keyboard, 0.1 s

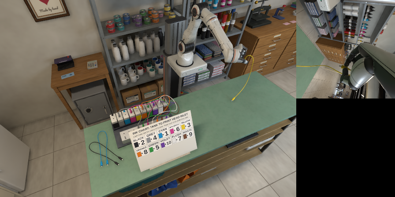R 688 765 1077, 86 50 8, -10 1 100, 0, tips 25 53 154, 27 80 156, 9 64 89, -15 61 80, -31 59 73. Base. Camera 1960, -5 73 69, 100 7 0

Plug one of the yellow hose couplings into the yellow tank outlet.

B 0 -13 0.0
